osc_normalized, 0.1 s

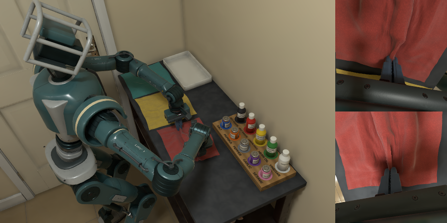R 362 -336 815, 6 27 -96, 97 -24 0, 2. L 408 -158 813, 0 -1 -100, -97 23 0, 2. Base. Camera -149 -1012 1897, 37 62 -69, 80 -59 -11

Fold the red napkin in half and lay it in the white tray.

[0.000, -0.001, 0.025, 0.000, 0.000, 0.000, 1.00, 0.000, 0.000, 0.031, 0.000, 0.000, 0.000, 1.00, 0.000, 0.000, 0.000]
